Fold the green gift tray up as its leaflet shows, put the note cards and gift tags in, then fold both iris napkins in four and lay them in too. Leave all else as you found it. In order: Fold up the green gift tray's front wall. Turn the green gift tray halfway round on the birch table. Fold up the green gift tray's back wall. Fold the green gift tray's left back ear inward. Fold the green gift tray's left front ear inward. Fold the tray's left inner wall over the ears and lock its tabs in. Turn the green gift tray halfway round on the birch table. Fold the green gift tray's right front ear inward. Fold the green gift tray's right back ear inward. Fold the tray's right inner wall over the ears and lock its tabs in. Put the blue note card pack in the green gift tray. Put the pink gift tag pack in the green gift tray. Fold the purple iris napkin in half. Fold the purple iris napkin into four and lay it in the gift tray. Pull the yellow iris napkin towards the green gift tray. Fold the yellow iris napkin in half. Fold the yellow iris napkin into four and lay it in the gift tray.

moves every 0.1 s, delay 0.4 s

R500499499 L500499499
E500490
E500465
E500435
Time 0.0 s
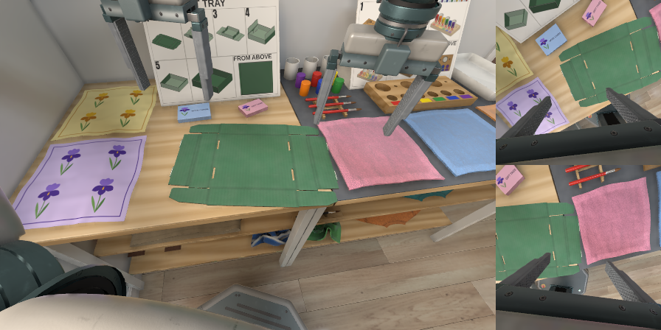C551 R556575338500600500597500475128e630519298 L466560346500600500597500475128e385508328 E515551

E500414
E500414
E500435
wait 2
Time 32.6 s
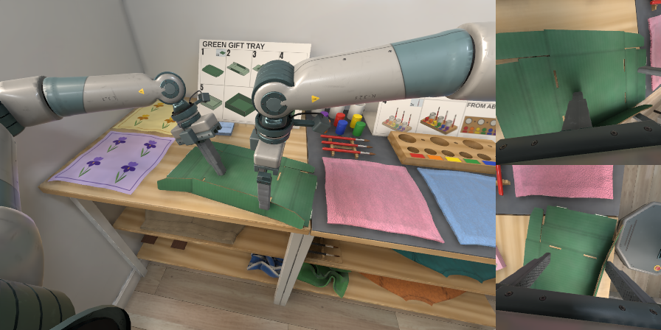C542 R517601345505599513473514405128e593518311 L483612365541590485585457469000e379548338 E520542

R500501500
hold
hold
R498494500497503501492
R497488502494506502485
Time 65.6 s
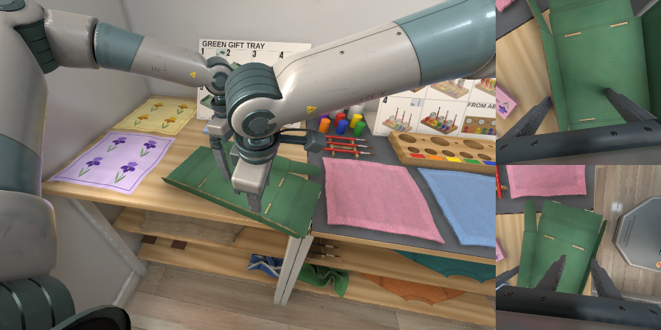C542 R509596328505597523474523406058e588509308 L495611375515599500454507411126e408519348 E520542

R519503470494484503487
R517503474494484502500
R514504478494484502500
R510507485495484501500
R507511492497484501500
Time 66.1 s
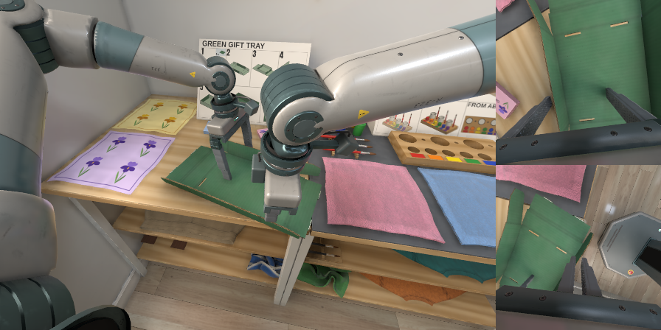C542 R516596315496599513498513401000e601512305 L495611375515599500454507411126e408519348 E520542

R504519498499484501500
R504524502501483501500
R508520508502483501500e513519500
R513510514503482501500e519516495
R514502519504482502500e522512491
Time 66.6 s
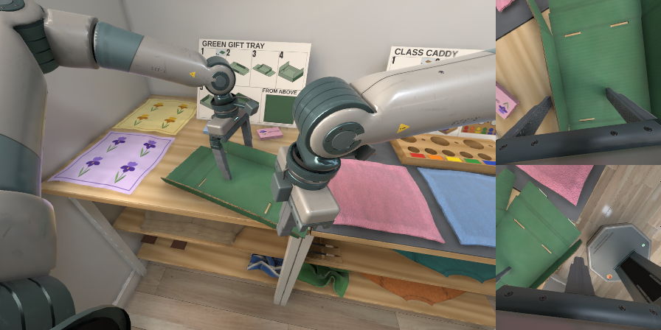C542 R520600309492600506523507403000e609520305 L495611375515599500454507411126e408519348 E520542

R513500522504482502500
R509499524504483502500
R506499526504483502500
R501499526505482502500
R498500526505482501500
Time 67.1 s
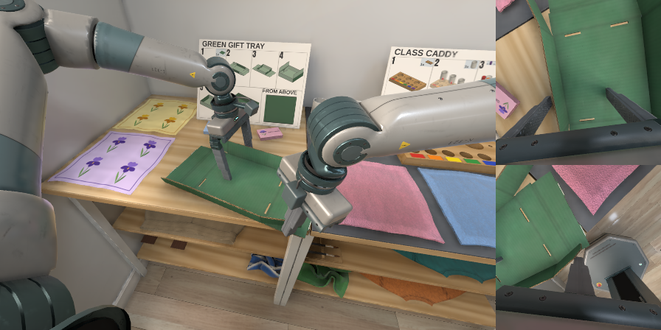C542 R525606316488599507549512414000e617528303 L495611375515599500454507411126e408519348 E520542

R493499525505482501500
R490499523505483501500
R486499521505483502500
R483500519506483502500
R480500517506483501500
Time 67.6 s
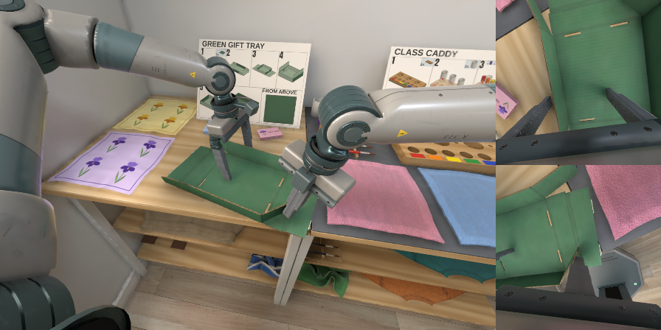C542 R525606327483598509571519432000e619533303 L495611375515599500454507411126e408519348 E520542

R478500514505485501500
R476500509503490501500
R475499506e480499511
R474499502
R475499499501500500500
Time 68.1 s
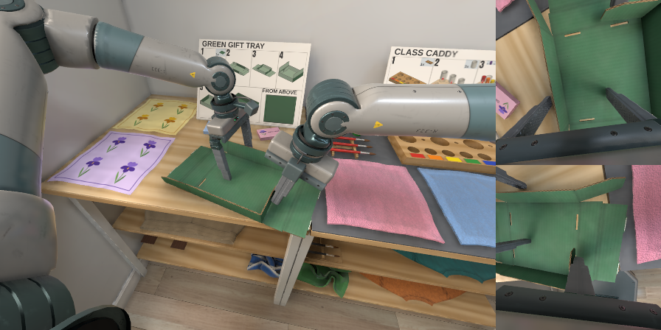C542 R518606335479597511585524452000e616536306 L495611374515599500454507411127e408519348 E520542

R480500497
R486500496
R492500497
R495499497
hold
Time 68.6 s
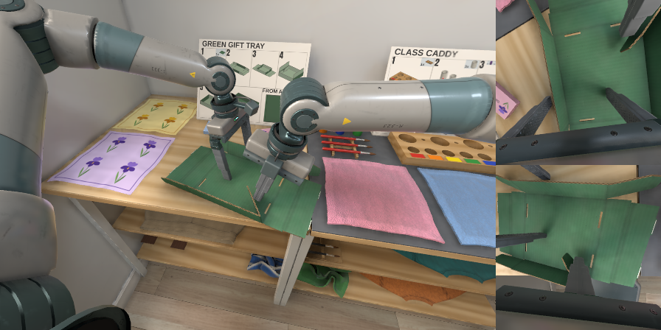C542 R506606337477597512587526459000e605536312 L495611374515599500454507411126e408519348 E520542

R499499499
hold
hold
hold
R510500502
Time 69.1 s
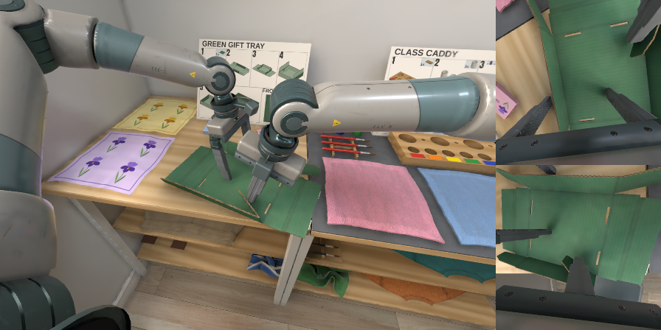C542 R504605336477597512587526458000e602535312 L495611374515599500454507411126e408519348 E520542

R520500504
R529500503
R532500499
R532499493
R531499490
R531496495
R532494505e525498483
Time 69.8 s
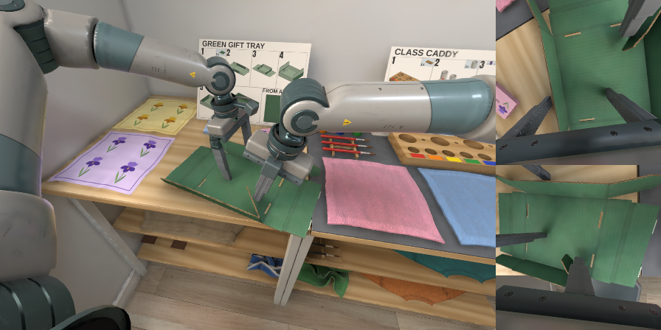C542 R511606337477597512587526458000e610537309 L495611374515599500454507411127e408519348 E520542

R531492513
R530491517
R526491520
R524490523499500499500
R522489525499500498500
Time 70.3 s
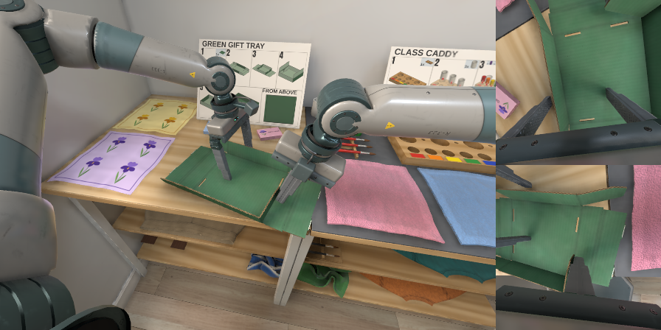C542 R525604336477596512587526459000e622537301 L495611375515599500454507411127e408519348 E520542

R522488527499500497500
R522488527
R521490527500500498500
R520492527500500498500
R519495529500500498500
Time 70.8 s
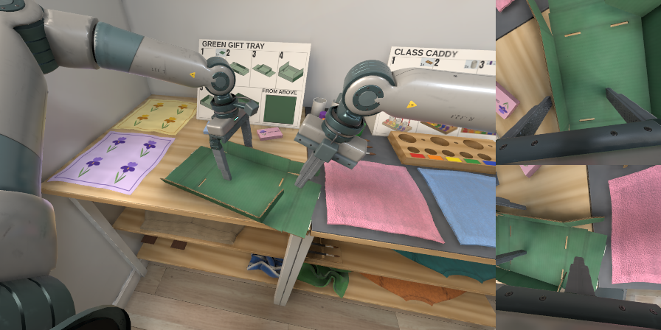C542 R537600347478597511588525458000e626536299 L495611374515599500454507411127e408519348 E520542

R515498533e490501508
R512501536500501499500e486502511
R507504534
R503508528
R500518518
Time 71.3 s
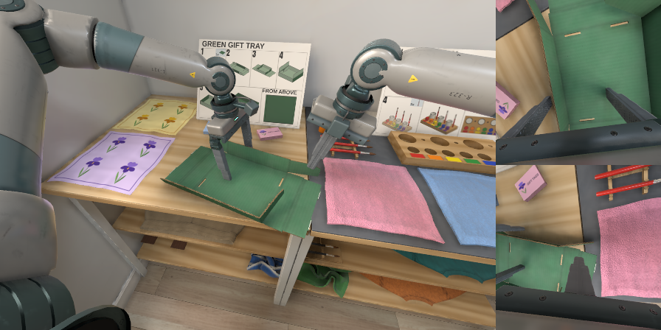C542 R545596358481598510588522458000e625536299 L495611374515599500454507411127e408519348 E520542

R499526510
R500522504
hold
hold
hold
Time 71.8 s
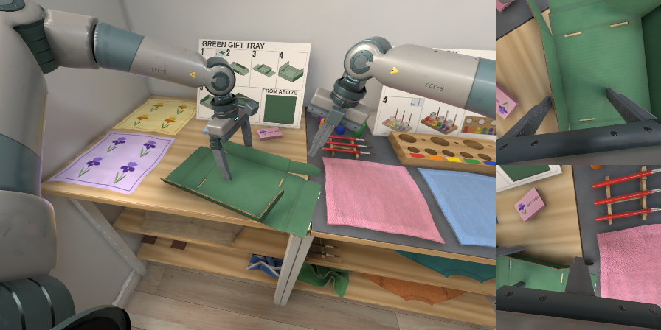C542 R548601372481598510588521458000e619540304 L495611374515599500454507411127e408519348 E520542

R501500490501500501500
R501501481501500502500
R500501474501500503500
R498500473501500503500
R494500474502500503500
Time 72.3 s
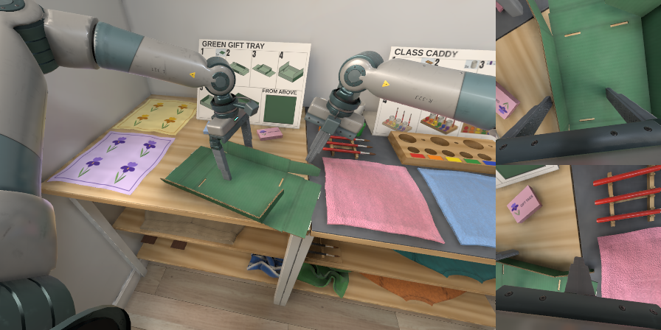C542 R548605373482598510588521458000e620542304 L495611374515599500454507411127e408519348 E520542

R490500475501500503500
R487500477501500504500e509502493
R483500479501499504500e506500495
R481500482501499503500e500501500
R478500485501500503500e498502502
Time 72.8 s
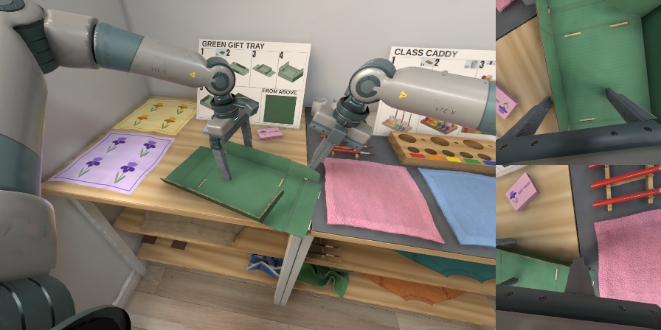C542 R547605362478597513587526458000e628543298 L495611374515599500454507411127e408519348 E520542

R475499489501500503500
R474500492501500504500
R474500497501500504500
R474500501502500504500
R474500505
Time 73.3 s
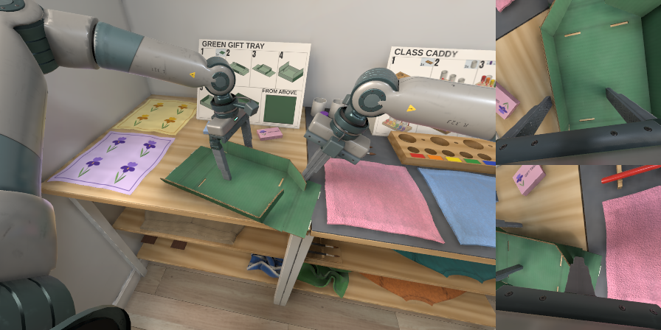C542 R540605354473595515586530459000e629542298 L495611374515599500454507411127e408519348 E520542

R475500508501500503500
R477499512501499503500
R479499515
R482499518501500502500
R485499520
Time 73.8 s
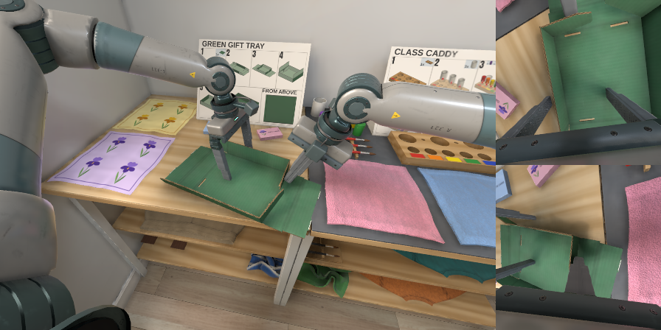C542 R527606354468593517584536460000e622544303 L495611374515599500454507411127e408519348 E520542

R490499518
R494499514501500500500
R497500509
R499500506
hold
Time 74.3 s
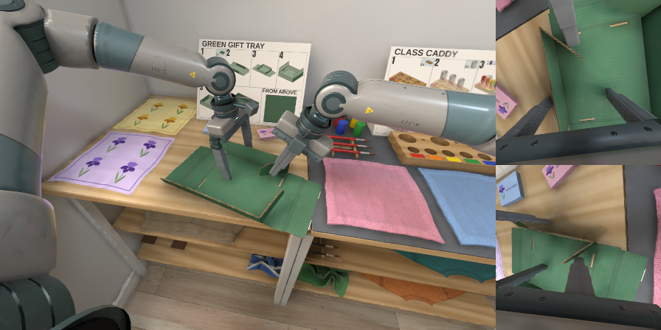C542 R519605361465592517583539460000e615546308 L495611374515599500454507411127e408519348 E520542

R500499499
R504499490500500499500
R508499481
R515500475499500499500e517496489
R520500475e522495485
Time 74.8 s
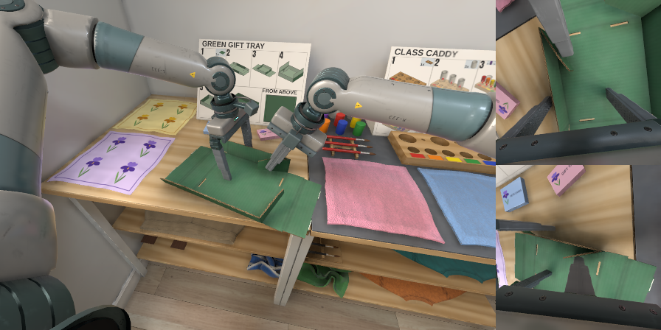C542 R517606365465592518583539460000e613546309 L495611374515599500454507411127e408519348 E520542

R525500478e523498484
R528500482
R529500488
R527500494
R517499497
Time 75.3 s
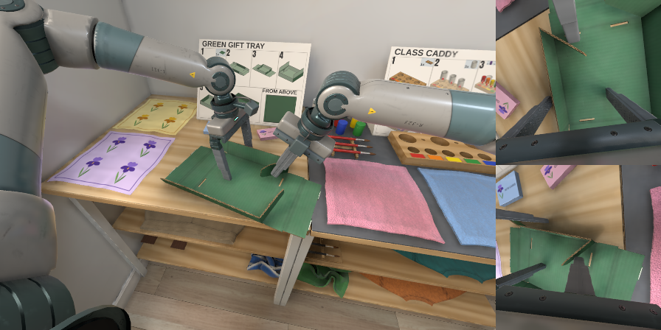C542 R522605357466593518584538460000e619544305 L495611374515599500454507411126e408519348 E520542

R508499499
hold
hold
hold
R502500489501500502500
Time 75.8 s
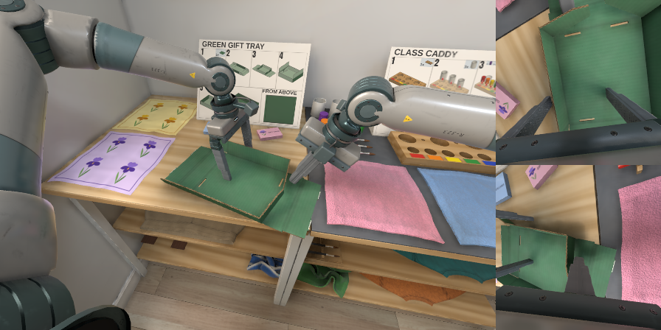C542 R534606352466593517584538460000e629545297 L495611374515599500454507411127e408519348 E520542

R505500479502500504500
R507501471503500505500
R508501470503500506500
R507502470503500506500
R507502471503500506500
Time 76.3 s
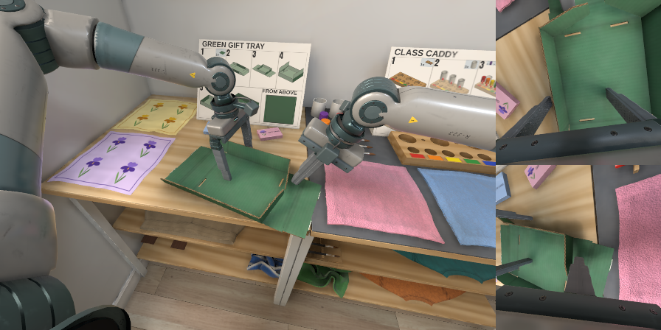C542 R534606350465592518583539460000e630545297 L495611374515599500454507411127e408519348 E520542

R507502470502499506500
R507501469502499507500e523511471
R507501467501499508500e525511467
R507502466501499508500
R506503466501499508500
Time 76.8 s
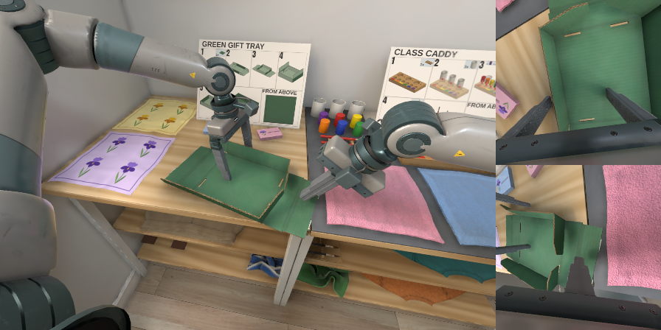C542 R538607336456587523579549463000e644551284 L495611375515599500454507411127e408519348 E520542

R506503467502499509500
R504504470502499509500
R502505473501499509500
R500509479501499507500
R498513484502500506500
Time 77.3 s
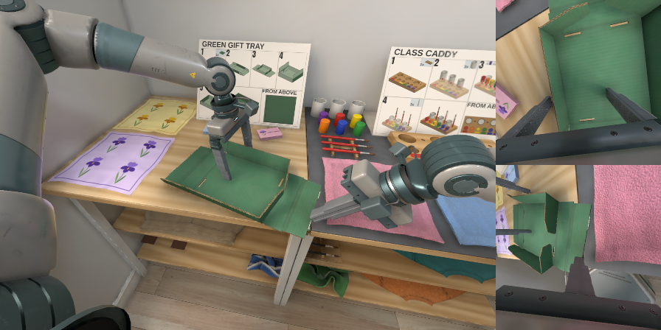C542 R541608321445580524572560465000e654557268 L495611375515599500454507411127e408519348 E520542

R497522488502500505500
R496527491502500505500e504521485
R497521494e502514491
Re501506496
hold
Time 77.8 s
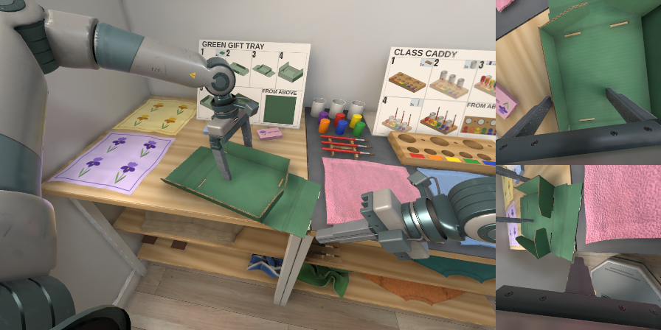C542 R542613312437573526565569468000e660566256 L495611375515599500454507412127e408519349 E520542

R499500500
hold
hold
hold
R500500500
R500500501
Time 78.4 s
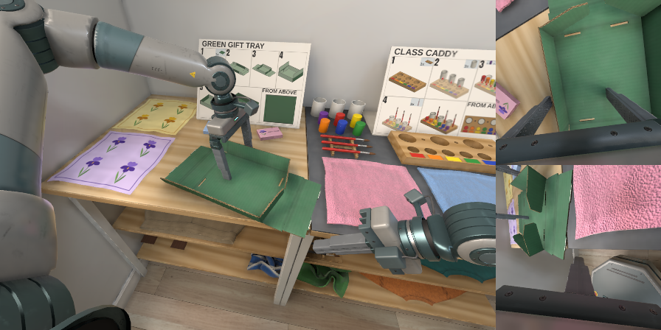C542 R541618311434571527563571468000e660569254 L495611375515599500454507412127e408519348 E520542

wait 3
R495502503
R490504506
R486505508
R484504508
R484501507
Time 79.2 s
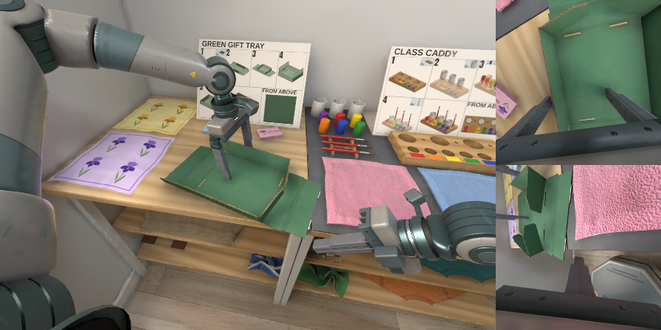C542 R541618311434571527563571468000e660569254 L495611375515599500454507412127e408519348 E520542

R486498506
R491494504
R495489502
R498485501
R498483500
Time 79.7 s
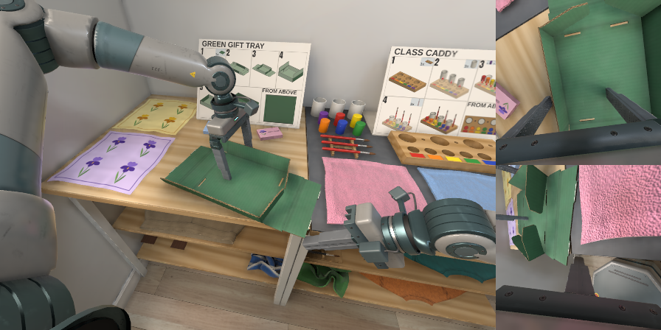C542 R535619314434571527563571468000e656572262 L495611375515599500454507412127e408519348 E520542

R497482501
R496481502501500499500
R496480505
R496481508501501497500
R497481512500501495500e492479518
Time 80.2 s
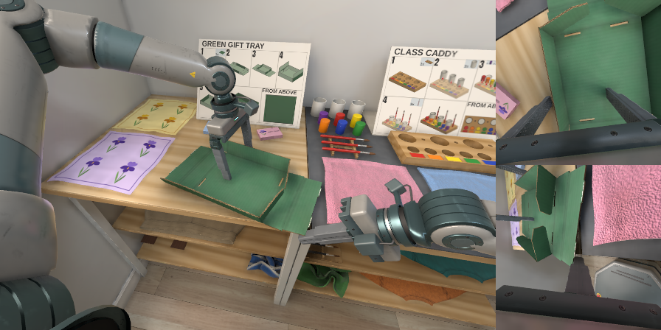C542 R533614315435571527563571468000e655568265 L495611375515599500454507412127e408519348 E520542

R496482514499501493500e489473523
R496482517499501491500
R495484517498501490500
R494484517497501490500
R492485516496501490500 L500511500
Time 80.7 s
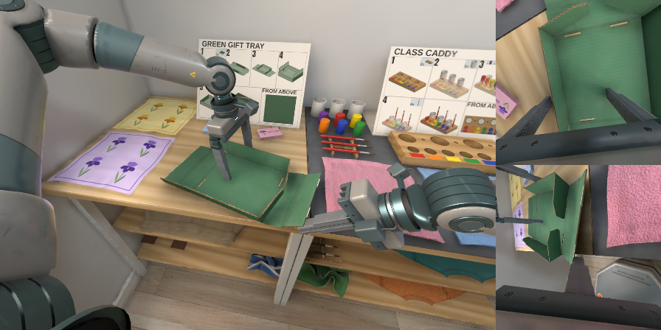C542 R532606318438573528566568469000e652561272 L495611375515599500454507412127e408519349 E520542

R491486516495500490500
R489488516495500490500
R488490515496500490500
R486491513496501490500
R486493511496501490500
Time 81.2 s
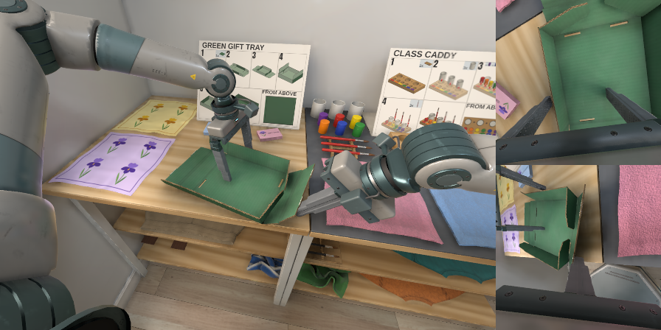C542 R529601325449582525574557465000e644551283 L495612375515599500454507412127e408519349 E520542

R485495509496500491500
R486497508497500493500
R487498506498500495500
hold
R496500501
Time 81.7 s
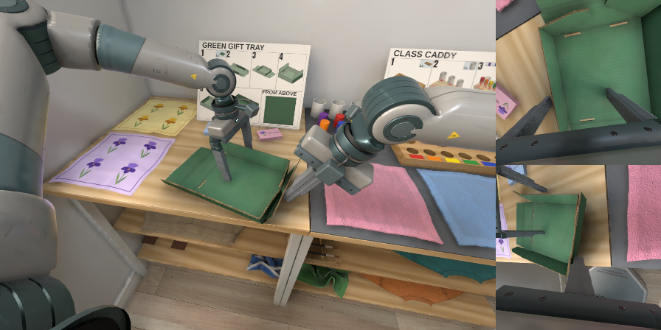C542 R524596331464591518583540461000e628537297 L495612375515599500454506411127e408519349 E520542

R499500500
R499500500500500500500
hold
hold
hold
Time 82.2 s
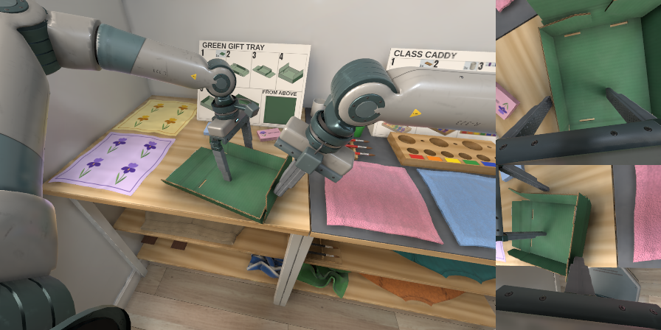C542 R520595333469594516585534460000e622535301 L495612375515599499454506411127e408519349 E520542

R498499501500500499500
R496499503499500498513
R495499503499500497500
R496499502498500496510
R497500502498500496500
R496501502498500495509
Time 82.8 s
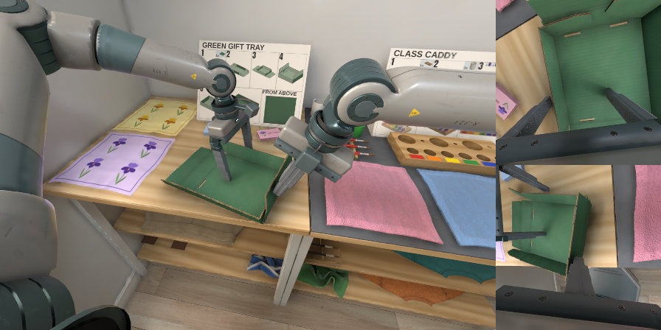C542 R519595333470594515585534460000e620534302 L495612375515599499454506411127e408519349 E520542

R495503502498500494500
R495504502497500494508
R496506502497500493500
R497506502497500493506
R498508501496500492500
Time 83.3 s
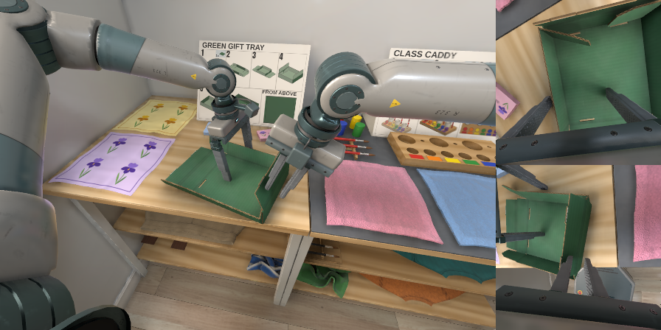C542 R518595334477597512587526459027e614531305 L495612375515599500454506411127e408519349 E520542

R498509501496500493505
R500511500496501492500
R500510500497501492500
R501510499497500493500
R502509499497500494500
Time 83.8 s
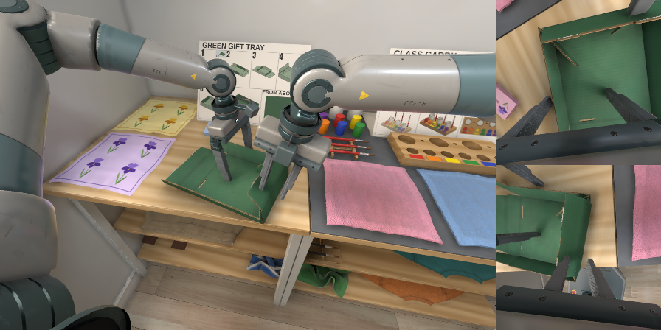C542 R516597335487599508590515458041e607529309 L495612375515599500454507412127e408519349 E520542

R502507499
hold
R502504499
hold
hold
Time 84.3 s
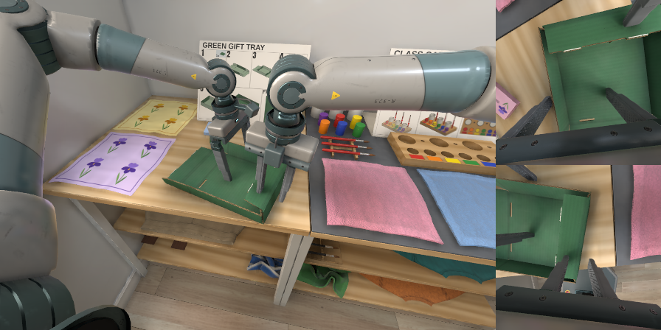C542 R516600335497600503590504457045e600528312 L495612375515599499454507411127e409519349 E520542

hold
R503502499499500498500
R503500499498500497496
R504499498
R504499498499500498497
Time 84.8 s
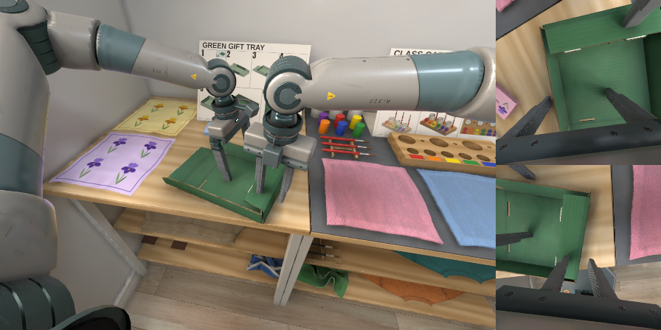C542 R516601335498600503590503457045e599528312 L495612375515599499454507411127e409519349 E520542

R504499498
hold
hold
R502501499
hold
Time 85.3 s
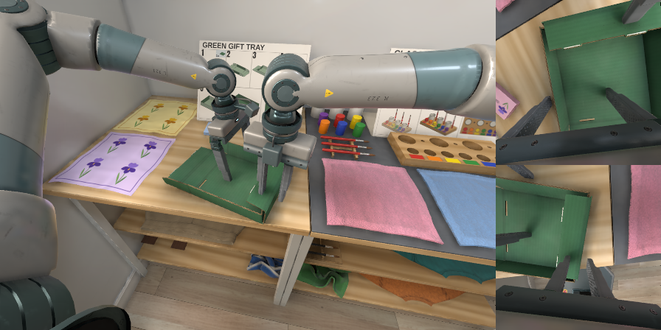C542 R517600335500600501590501457039e599528312 L495612375515599499454506411127e409519349 E520542

hold
hold
R502498499
R503494499
R504492498
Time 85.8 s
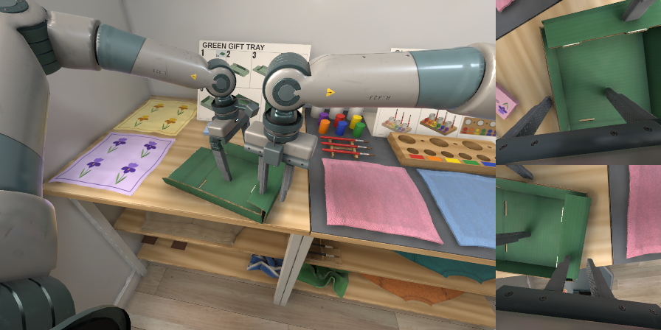C542 R517600334500600501590501457039e599527312 L495612375515599499454506411127e409519349 E520542

R506491497
R507491496
R508492496
R507493496
R506494497
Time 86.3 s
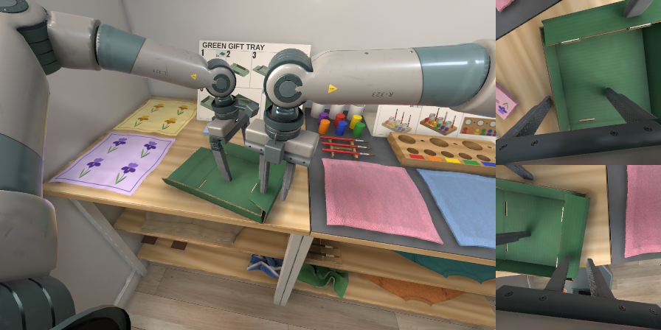C542 R518598334500600501590500457038e599526311 L495612375515599499454506411127e409519349 E520542

R504496498
hold
hold
hold
R501497499
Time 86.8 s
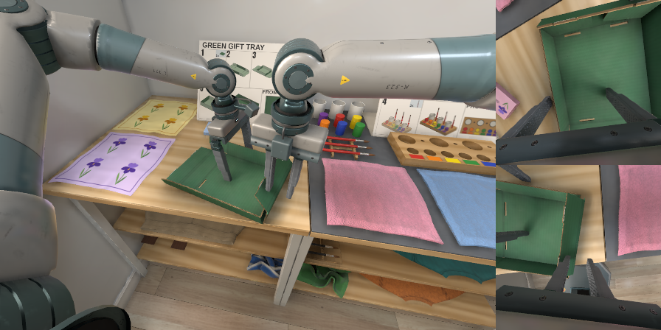C542 R521595333500600501590500457038e602524310 L495612375515599499454506411127e408519349 E520542

R501496499
R500496500
R498498501
R496500502
R493503503
R492506503e492501504
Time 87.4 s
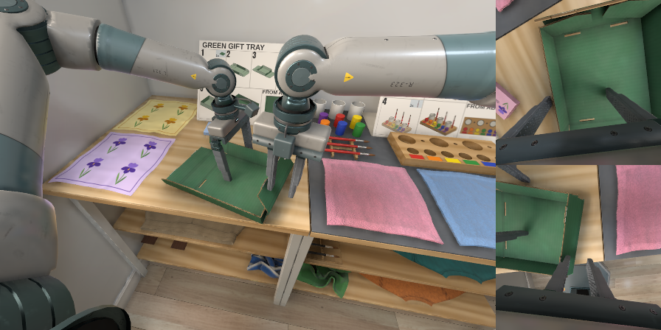C542 R521593332500600501590500457038e602524309 L495612375515599499454506411127e408519349 E520542

R492508503
R494509503
R495510502
R496511502
R497511501
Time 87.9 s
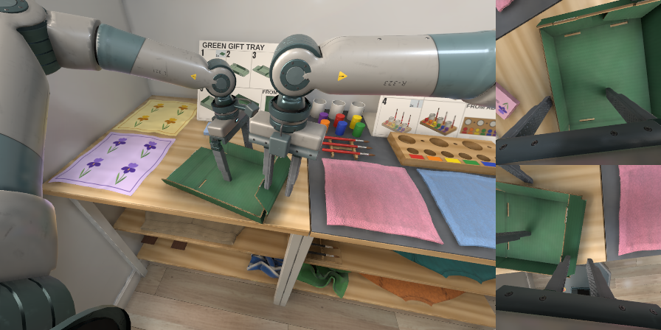C542 R519594333500600501590500457038e600524310 L495612375515599499454506411127e408519349 E520542

R498511501
R499511500
hold
R501505499
hold
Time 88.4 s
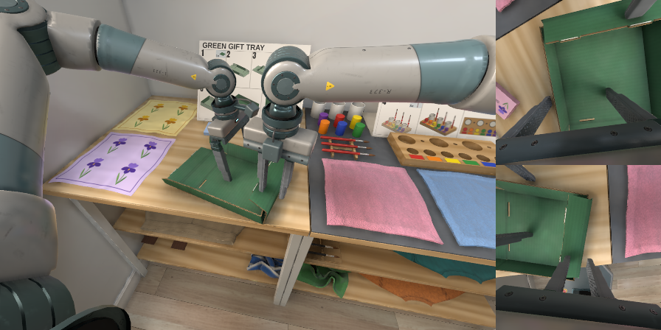C542 R516598335500600501590500457039e598526312 L495612375515599499454506411127e409520349 E520542

hold
hold
R501503499
R501505500
R500506500500500499497
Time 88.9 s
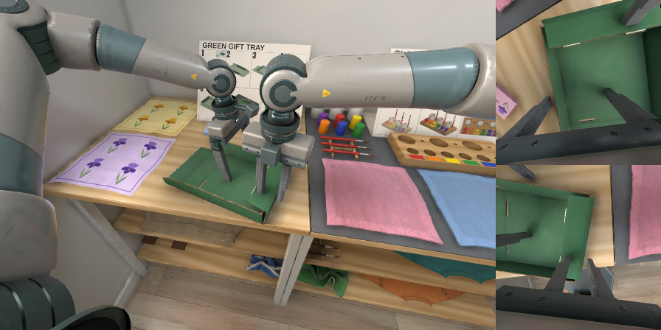C542 R516600335500600501590501457039e598527312 L495612375515599499454506411127e409520349 E520542

R500507500
R501508500500500499493
R501509499
R501510499500500499496
R501512499
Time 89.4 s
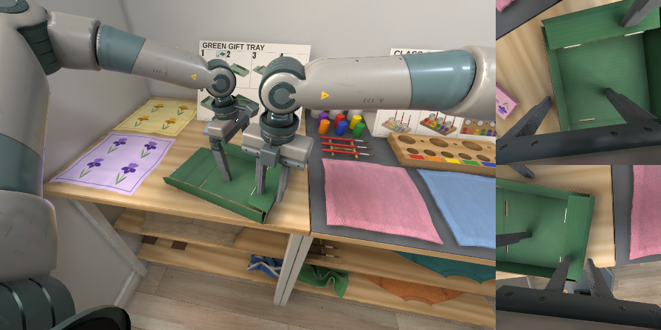C542 R515602335500600501590501457036e597528313 L495612375515599500454507411127e409520349 E520542

R500500500500500500492
hold
R500500500
L500510499
hold
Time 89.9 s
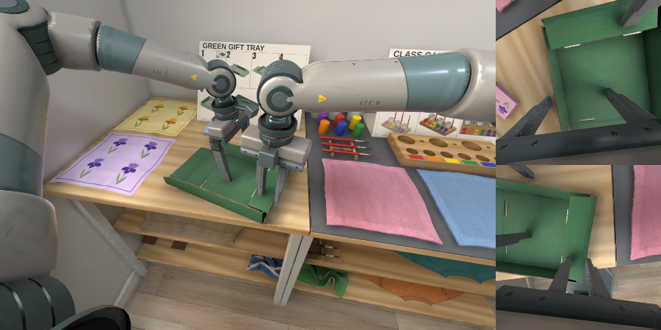C542 R515602336500600502590500457030e597529314 L495613375515599500454507411126e409520349 E520542

hold
R503501498499500499507
R504501496498499499500
R503502496
R502504497
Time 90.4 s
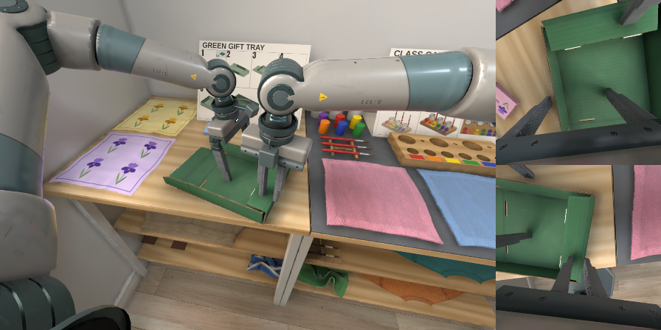C542 R515602335500600502590501457025e597528313 L495612374515599500454507411126e408519349 E520542

R502506497499500500500
R502507497
R502507497
R502508497
R502509497
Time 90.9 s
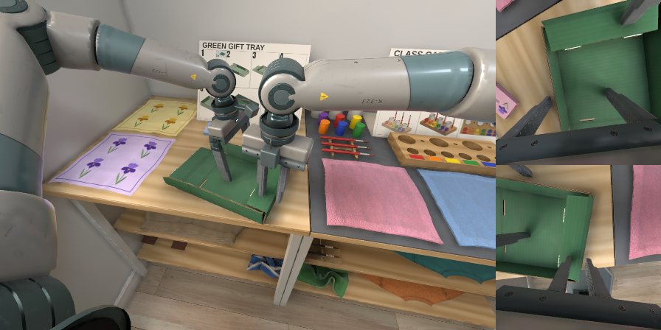C542 R516602335500600500590500457032e597529313 L495612374515599500454507411127e408519349 E520542

R502509497
R502509497
hold
hold
hold
